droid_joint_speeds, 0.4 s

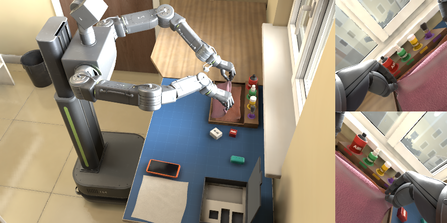R joints 95 17 -113 74 46 -53 85, 699 -63 78, 25 -2 -97, 97 -5 25, 0, tips 13 34 103, 19 44 106, 4 45 105, -10 39 102, -23 41 92. L joints 97 27 -116 76 48 -41 75, 710 133 79, 25 -1 -97, -97 5 -25, 0, tips 14 -33 103, 18 -45 106, 3 -43 105, -10 -39 102, -24 -40 92. Torso joints 619. Base. Camera 611 -1220 1247, -12 68 -72, 99 13 -5

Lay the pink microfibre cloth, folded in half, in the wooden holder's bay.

[-0.24, -0.24, 0.01, -0.64, -0.12, 0.31, -0.09, 1.00, 0.000, 0.000, 0.000, 0.000, 0.000, 0.000, 0.000, 0.000, 0.000, 0.000, 0.000, 0.000, 0.000, 0.000, 0.000, -0.24, -0.27, 0.01, -0.63, -0.07, 0.33, -0.05, 1.00, 0.000, -0.003, 0.001, -0.001, 0.002, -0.001, 0.000, 0.000, 0.000, 0.000, 0.000, 0.000, 0.000, 0.000, 0.000, -0.003, 0.000, 0.000, 0.000]
